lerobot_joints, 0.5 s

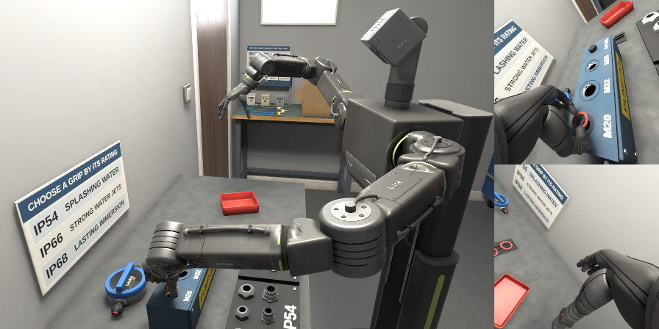R joints 4 109 14 120 95 -65 36, 447 -352 315, 0 0 -100, 100 0 0, 81, tips 13 -10 103, 18 89 104, 3 90 105, -11 90 102, -24 88 86. L joints 83 41 -93 60 121 -57 -60, 628 229 82, 1 0 -100, -39 92 -1, 13, tips 14 -22 91, 15 -56 92, 5 -38 56, -8 -35 50, -18 -34 45. Torso joints 755. Base. Camera 522 782 590, -10 -92 -38, -99 10 1
{"right_j1.pos": 4.5, "right_j2.pos": 109.0, "right_j3.pos": 13.9, "right_j4.pos": 119.8, "right_j5.pos": 94.7, "right_j6.pos": -64.9, "right_j7.pos": 36.5, "right_grip.pos": 100, "right_thumb_x.pos": 12.5, "right_thumb_y.pos": -10.4, "right_thumb_z.pos": 103.3, "right_index_x.pos": 17.8, "right_index_y.pos": 89.0, "right_index_z.pos": 104.3, "right_middle_x.pos": 3.3, "right_middle_y.pos": 89.6, "right_middle_z.pos": 105.3, "right_ring_x.pos": -10.5, "right_ring_y.pos": 89.9, "right_ring_z.pos": 102.2, "right_little_x.pos": -23.7, "right_little_y.pos": 87.8, "right_little_z.pos": 85.8, "left_j1.pos": 82.8, "left_j2.pos": 41.4, "left_j3.pos": -93.3, "left_j4.pos": 60.3, "left_j5.pos": 121.4, "left_j6.pos": -57.5, "left_j7.pos": -60.3, "left_grip.pos": 16, "left_thumb_x.pos": 14.2, "left_thumb_y.pos": -21.5, "left_thumb_z.pos": 90.5, "left_index_x.pos": 14.7, "left_index_y.pos": -56.4, "left_index_z.pos": 92.0, "left_middle_x.pos": 5.4, "left_middle_y.pos": -37.5, "left_middle_z.pos": 55.6, "left_ring_x.pos": -8.1, "left_ring_y.pos": -34.8, "left_ring_z.pos": 49.8, "left_little_x.pos": -17.8, "left_little_y.pos": -34.0, "left_little_z.pos": 45.2, "t1.pos": 755.3, "forward.pos": 0.0, "left.pos": 0.0, "turn_left.pos": 0.0}

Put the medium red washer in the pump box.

{"right_j1.pos": 4.4, "right_j2.pos": 109.0, "right_j3.pos": 13.9, "right_j4.pos": 119.8, "right_j5.pos": 94.7, "right_j6.pos": -64.9, "right_j7.pos": 36.4, "right_grip.pos": 100, "right_thumb_x.pos": 12.5, "right_thumb_y.pos": -10.3, "right_thumb_z.pos": 103.3, "right_index_x.pos": 17.8, "right_index_y.pos": 89.0, "right_index_z.pos": 104.3, "right_middle_x.pos": 3.3, "right_middle_y.pos": 89.6, "right_middle_z.pos": 105.3, "right_ring_x.pos": -10.6, "right_ring_y.pos": 89.9, "right_ring_z.pos": 102.2, "right_little_x.pos": -23.7, "right_little_y.pos": 87.8, "right_little_z.pos": 85.8, "left_j1.pos": 82.1, "left_j2.pos": 40.0, "left_j3.pos": -93.3, "left_j4.pos": 58.1, "left_j5.pos": 121.2, "left_j6.pos": -57.9, "left_j7.pos": -61.0, "left_grip.pos": 0, "left_thumb_x.pos": 14.2, "left_thumb_y.pos": -24.6, "left_thumb_z.pos": 89.2, "left_index_x.pos": 15.3, "left_index_y.pos": -52.0, "left_index_z.pos": 90.5, "left_middle_x.pos": 5.5, "left_middle_y.pos": -37.5, "left_middle_z.pos": 55.6, "left_ring_x.pos": -8.2, "left_ring_y.pos": -35.0, "left_ring_z.pos": 49.5, "left_little_x.pos": -17.5, "left_little_y.pos": -34.1, "left_little_z.pos": 45.3, "t1.pos": 755.3, "forward.pos": 0.1, "left.pos": -0.1, "turn_left.pos": 0.0}
